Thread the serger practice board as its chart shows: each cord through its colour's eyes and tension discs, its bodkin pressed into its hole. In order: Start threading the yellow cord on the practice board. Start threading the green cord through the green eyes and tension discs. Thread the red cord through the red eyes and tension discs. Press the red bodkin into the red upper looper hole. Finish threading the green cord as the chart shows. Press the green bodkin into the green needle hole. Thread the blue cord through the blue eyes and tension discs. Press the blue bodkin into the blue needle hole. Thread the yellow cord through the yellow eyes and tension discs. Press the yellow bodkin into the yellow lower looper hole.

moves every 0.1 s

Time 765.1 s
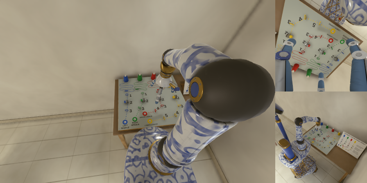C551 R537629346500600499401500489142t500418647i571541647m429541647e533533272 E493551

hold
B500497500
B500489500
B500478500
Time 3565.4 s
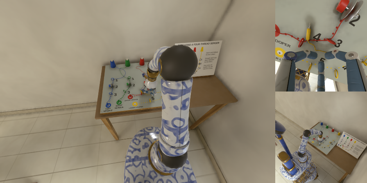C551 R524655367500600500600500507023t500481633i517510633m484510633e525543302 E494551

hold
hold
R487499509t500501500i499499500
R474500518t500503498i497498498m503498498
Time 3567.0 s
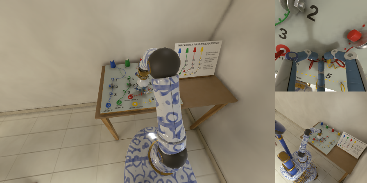C551 R510660375500600500600500507018t500483633i515508633m485508633e519548310 E494551

R497509500
R500507500
hold
hold
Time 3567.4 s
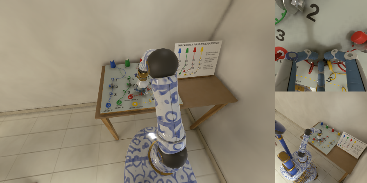C551 R510663375500600500600500507018t500483633i515508633m485508633e518549312 E494551

hold
hold
hold
hold
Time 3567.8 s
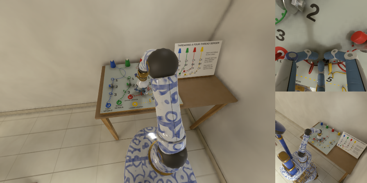C551 R510663375500600500600500507018t500483633i515508633m485508633e518549312 E494551

R500494500
R501489500
R508491502
R513498504
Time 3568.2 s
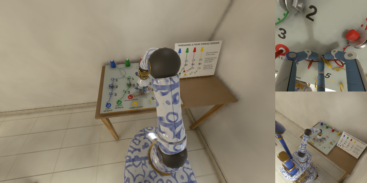C551 R512660376500600501600500507018t500483633i515508633m485508633e519548310 E494551

R510506503
R504510500
R500507500
hold
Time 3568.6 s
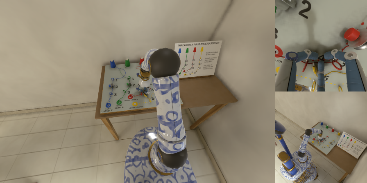C551 R514663376500600500600500507018t500483633i515508633m485508633e520550312 E494551

R500500500
hold
hold
hold
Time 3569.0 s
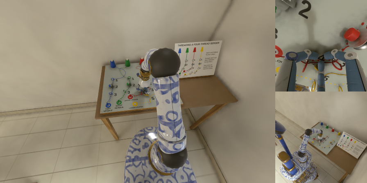C551 R514663376500600500600500507018t500483633i515508633m485508633e520550312 E494551

hold
hold
R500494500
R500489500
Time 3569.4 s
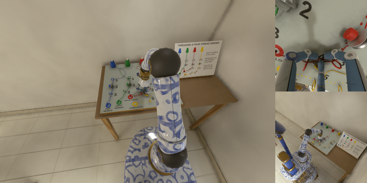C551 R514661376500600500600500507018t500483633i515508633m485508633e520549312 E494551

R500492500
R500498500
R500505500
R500510499
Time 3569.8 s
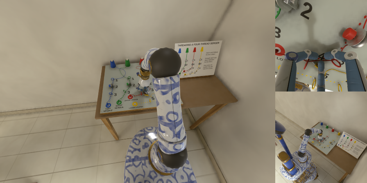C551 R514661376500600500600500507018t500483633i515508633m485508633e520549311 E494551

R500508500
hold
hold
hold
R500494500
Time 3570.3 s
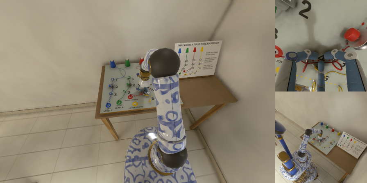C551 R514663376500600500600500507018t500483633i515508633m485508633e519550312 E494551

R500489500
R500492500
hold
R501505500
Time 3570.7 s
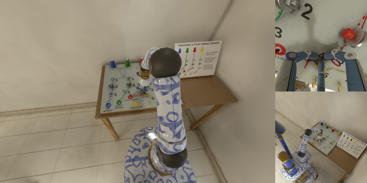C551 R514660376500600501600500507018t500483633i515508633m485508633e520548311 E494551

R501510499
R500508500
hold
hold
hold
